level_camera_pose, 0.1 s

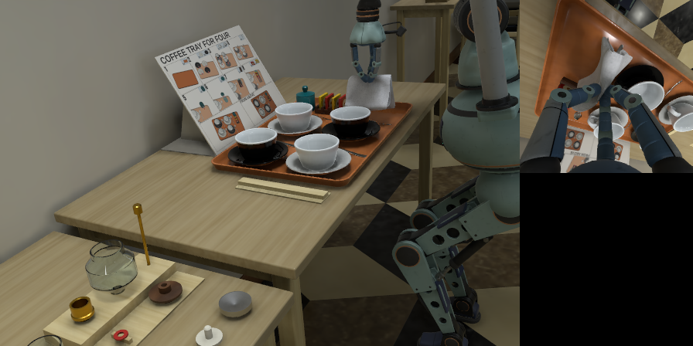R 254 407 1463, -3 100 -4, -50 -5 -87, 3, tips 0 -18 146, 5 0 149, -5 0 149. Base. Camera 1305, -4 41 91, 99 11 0
R564602616497600496450495413003t500500500i500500500m500500500 B500500500

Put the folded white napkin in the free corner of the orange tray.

R564604616498600495450495413014t500512494i477490485m521491486
